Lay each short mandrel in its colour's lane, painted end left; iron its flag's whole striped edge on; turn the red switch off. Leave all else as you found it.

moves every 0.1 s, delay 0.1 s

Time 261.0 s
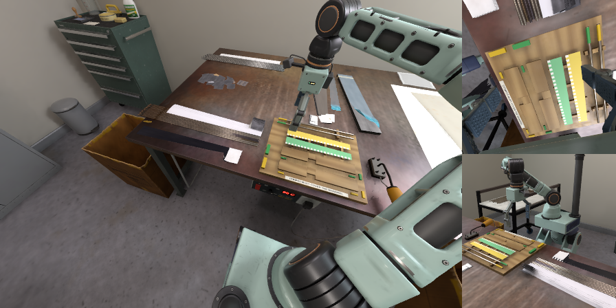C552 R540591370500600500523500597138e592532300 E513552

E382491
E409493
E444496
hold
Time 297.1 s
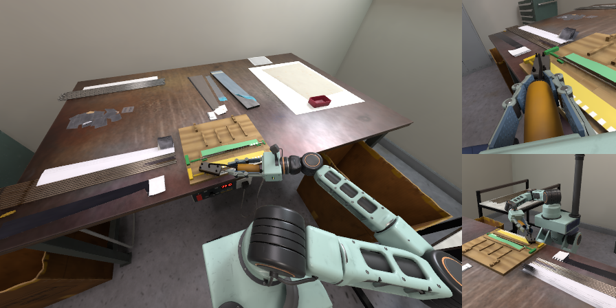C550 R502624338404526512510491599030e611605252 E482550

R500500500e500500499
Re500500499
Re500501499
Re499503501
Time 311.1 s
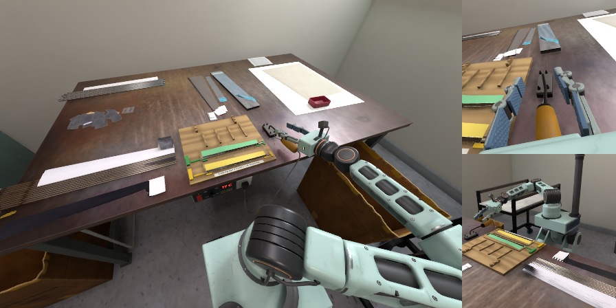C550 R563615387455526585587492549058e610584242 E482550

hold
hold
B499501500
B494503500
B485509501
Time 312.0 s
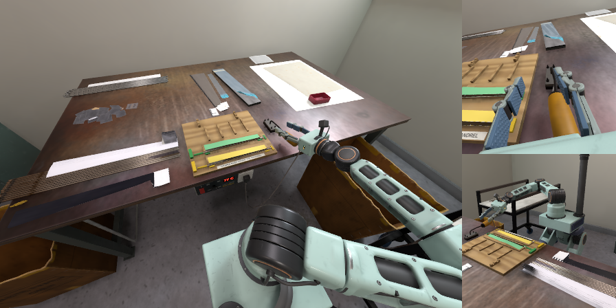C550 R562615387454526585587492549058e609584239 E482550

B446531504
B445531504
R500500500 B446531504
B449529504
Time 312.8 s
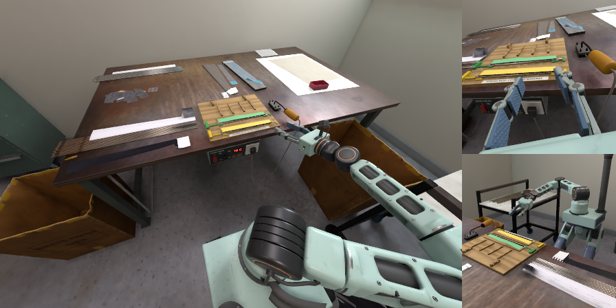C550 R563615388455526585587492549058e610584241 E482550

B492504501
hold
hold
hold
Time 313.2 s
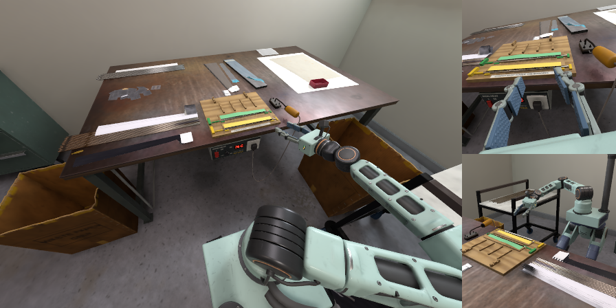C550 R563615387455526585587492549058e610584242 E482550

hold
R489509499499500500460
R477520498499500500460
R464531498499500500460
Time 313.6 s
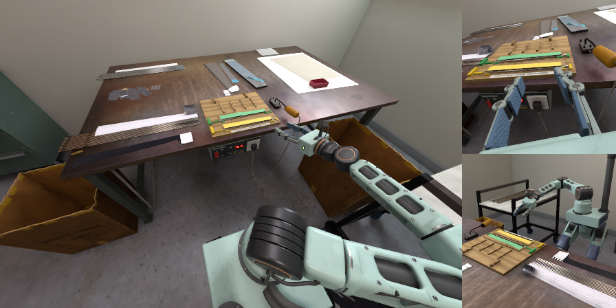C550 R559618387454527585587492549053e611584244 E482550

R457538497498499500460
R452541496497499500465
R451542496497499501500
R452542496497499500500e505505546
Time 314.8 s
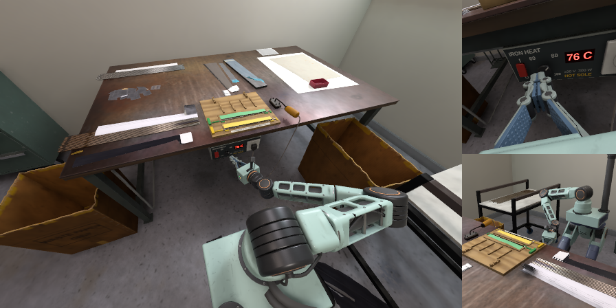C550 R498671383451533581585499552000e605613298 E482550

R476521498498500500500
R488510499
R496503499
hold
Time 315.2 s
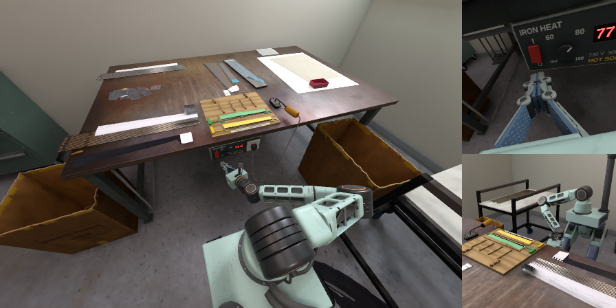C550 R489678382451535580585500552000e601619302 E482550

hold
hold
hold
R501500501
hold
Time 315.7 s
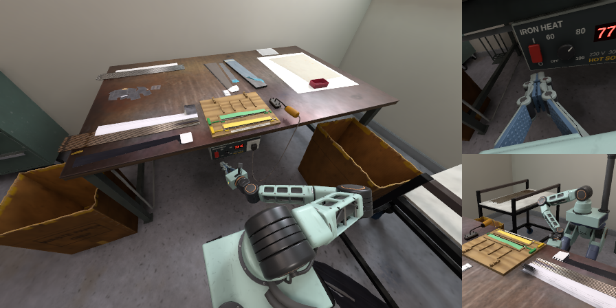C550 R489678382451535580585500552000e601619302 E482550

hold
hold
R495502509
R489505517e489499524
R487506520e486494532
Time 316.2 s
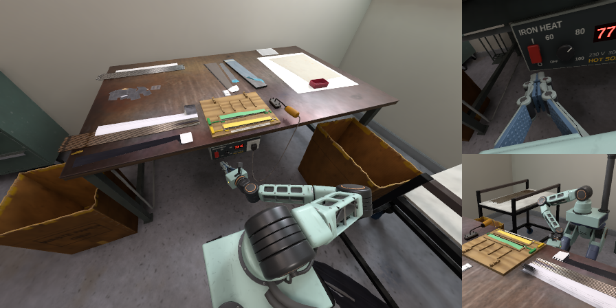C550 R488679385451535580585500552000e599619307 E482550

R489504519e487496525
R492502516e491499515
R495501513e493500510
R496501511e495499508
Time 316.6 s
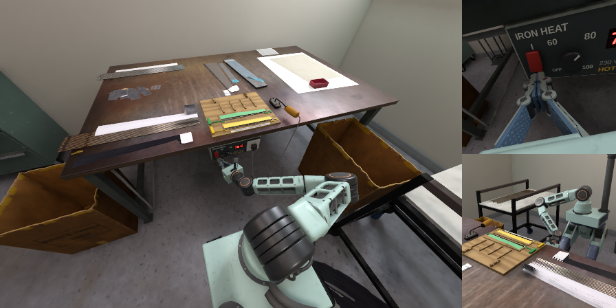C550 R484681392451535580585500552000e594618315 E482550

R496500510
R497498509
hold
hold
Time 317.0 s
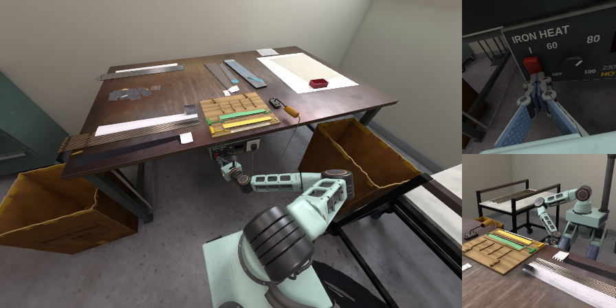C550 R483681395451535580585500552000e593618317 E482550

R503499494501500500540
R508498481501500500540
R514495469500500500540
R518493465500500500540
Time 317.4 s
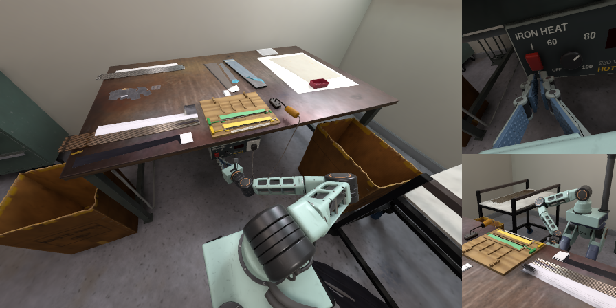C550 R486680387451535580585500552019e597618311 E482550

R518493468500500500540
R514494475500500500527
R508497486
R503499495
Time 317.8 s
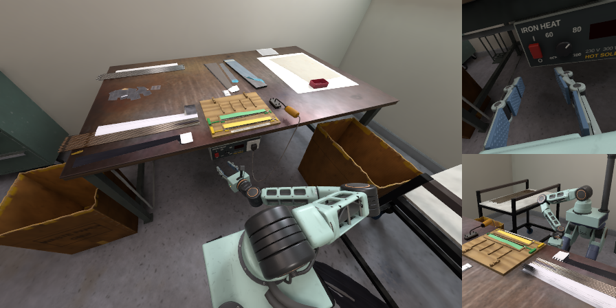C550 R492677377451535580585499552060e603615301 E482550

hold
hold
hold
hold
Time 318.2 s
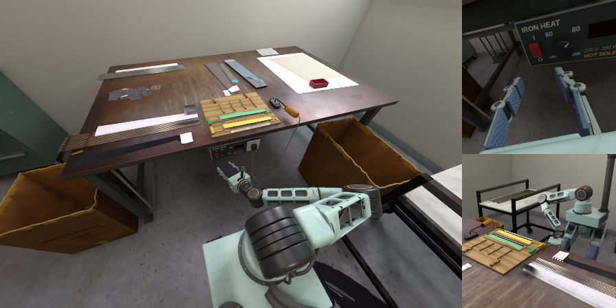C550 R492677376451535580585500552060e603615301 E482550

hold
hold
hold
hold
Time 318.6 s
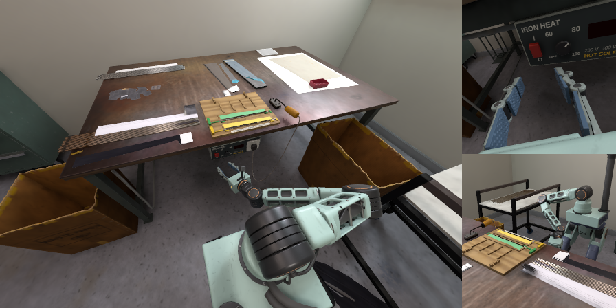C550 R492677376451535580585500552060e603615301 E482550

done
